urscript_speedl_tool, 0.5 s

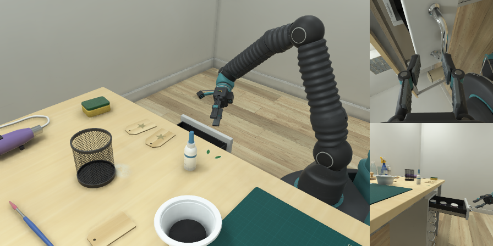R 137 621 1001, -26 40 -88, 27 90 33, 36. Camera 695, 2 54 84, 100 -3 0

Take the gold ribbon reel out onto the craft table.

speedl(in_tool([0.021, -0.150, 0.051, -0.55, 0.16, 0.12]), a=5)
rq_move(54)
